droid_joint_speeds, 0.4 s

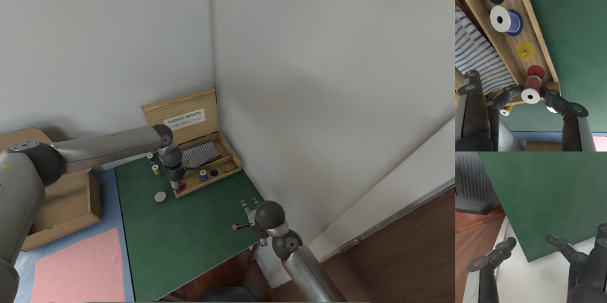R joints -12 13 -29 120 4 -93 13, 382 -106 69, 20 3 -98, 95 25 20, 50, tips 0 -35 145, 23 103 129, 0 33 146, -23 102 129. L joints 71 33 -96 82 -67 -27 135, 587 214 79, 22 11 -97, -98 5 -21, 23, tips 0 22 144, 23 -89 140, 0 -18 146, -23 -87 141. Torso joints 848. Base. Head 0 49. Camera 132 1 791, 65 0 -76, 0 -100 0

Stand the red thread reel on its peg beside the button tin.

[0.00, 0.00, 0.00, 0.00, 0.00, 0.00, 0.00, 0.61, 0.000, 0.000, 0.000, 0.000, 0.000, 0.000, 0.000, 0.000, 0.000, 0.000, 0.000, 0.000, -0.01, -0.02, 0.00, -0.03, 0.01, 0.00, -0.01, 0.94, 0.000, 0.000, 0.000, 0.000, 0.000, 0.000, 0.000, 0.000, 0.000, 0.000, 0.000, 0.000, 0.000, 0.000, 0.000, 0.000, 0.00, 0.00]
